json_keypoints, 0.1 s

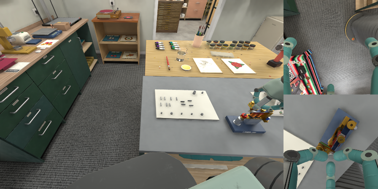R 261 -612 155, 11 -4 -99, -94 34 -11, 14, tips 0 -15 132, 13 7 133, -13 7 132. L 336 443 397, 0 0 -100, 0 -100 0, 142, tips 0 82 147, 71 -41 147, -71 -41 147. Base. Head -18 45. Camera 100 -26 565, 67 -22 -71, -31 -95 0
{"right": {"points": [247.9, -606.9, 274.4, 276.5, -617.4, 157.1, 244.5, -605.9, 153.2], "thumb": [0.0, -15.3, 132.1], "index": [13.2, 7.3, 132.7], "middle": [-13.1, 7.4, 132.3]}, "left": {"points": [335.9, 442.8, 517.5, 335.8, 361.7, 397.5, 335.6, 523.8, 397.4], "thumb": [0.0, 82.0, 146.6], "index": [71.1, -41.0, 146.5], "middle": [-71.1, -41.1, 146.5]}, "base": [0.0, 0.0, 0.000], "head": [-0.316, 0.786]}

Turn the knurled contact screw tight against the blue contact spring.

{"right": {"points": [247.9, -607.1, 274.7, 277.3, -608.0, 157.2, 244.1, -616.4, 153.9], "index": [13.3, 6.6, 132.7], "middle": [-12.5, 7.2, 132.1]}, "left": {"points": [336.1, 442.8, 517.7, 335.9, 361.6, 397.8, 335.8, 523.7, 397.6]}, "head": [-0.314, 0.786]}
